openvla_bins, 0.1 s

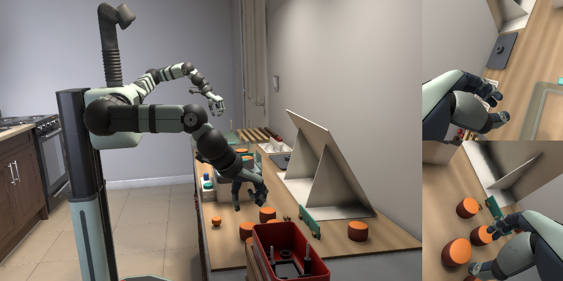R 95 163 816, 6 97 23, 91 -15 40, 49, tips 13 9 105, 20 70 105, 5 70 105, -9 34 55. L 27 -133 1605, 6 97 23, -91 -4 41, 16, tips 13 -25 104, 20 -54 105, 5 -53 105, -8 -34 55. Base. Camera 462, -6 -97 -23

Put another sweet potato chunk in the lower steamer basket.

130 138 116 129 136 130 156 128 128 128 128 128 128 128 128 128 128 128 128 128 128 128 128 128 128 52 128 128 128 128 128 128 128 128 128 128 128 128 128 128 128
